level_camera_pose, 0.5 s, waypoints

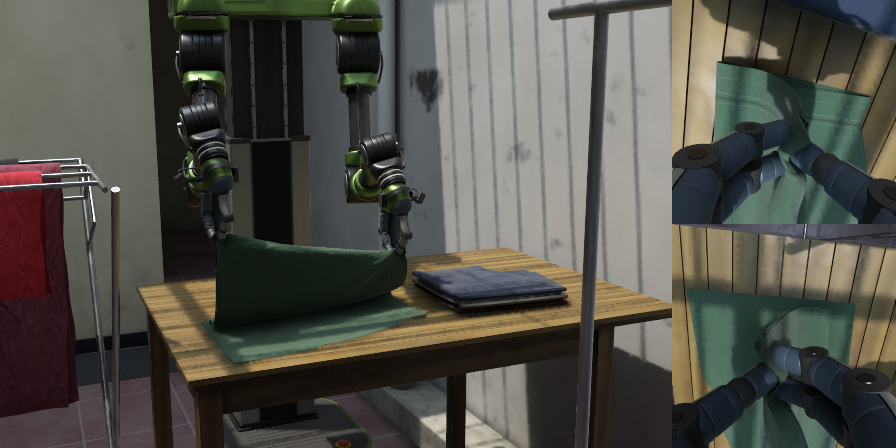R -243 305 1552, 0 100 0, -53 -1 85, 0, tips 0 -12 144, 12 0 145, -12 1 145. L 134 390 1772, 0 100 0, 49 0 -87, 0, tips 0 12 144, 12 -3 146, -12 -3 146. Base. Camera 1328, 0 18 98, 100 1 0
R439576638500600500447499585000t500500500i500500500m500500500 L533597693500600500549500413000t500500500i500500500m500500500 B500500500

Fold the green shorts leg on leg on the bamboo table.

R444586627500600500446499584000t500524487i500482490m500482490 L536603687500600500549500413000t500475486i500520488m500519489
